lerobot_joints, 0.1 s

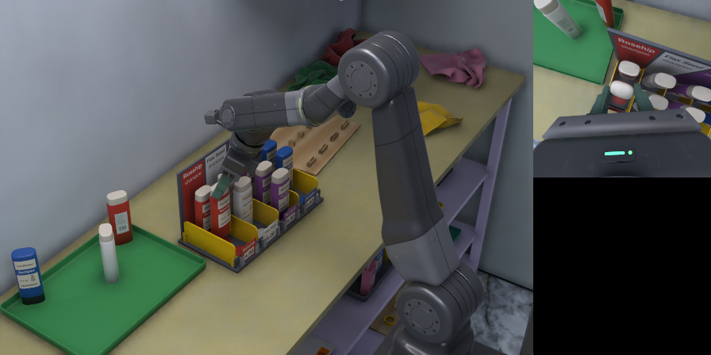R joints 6 29 86 16 43 -37, 601 -81 172, 39 15 -91, 35 -94 0, 42. Torso joints 433. Base. Camera -276 1054 1212, 45 -68 -58, -83 -56 0
{"j1.pos": 6.5, "j2.pos": 29.3, "j3.pos": 86.3, "j4.pos": 16.5, "j5.pos": 43.0, "j6.pos": -36.8, "grip.pos": 38, "t1.pos": 433.2, "forward.pos": 0.0, "left.pos": 0.0, "turn_left.pos": 0.0}

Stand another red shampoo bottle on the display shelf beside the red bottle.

{"j1.pos": 6.6, "j2.pos": 29.3, "j3.pos": 86.4, "j4.pos": 16.8, "j5.pos": 43.1, "j6.pos": -37.4, "grip.pos": 35, "t1.pos": 433.3, "forward.pos": 0.0, "left.pos": 0.0, "turn_left.pos": 0.0}
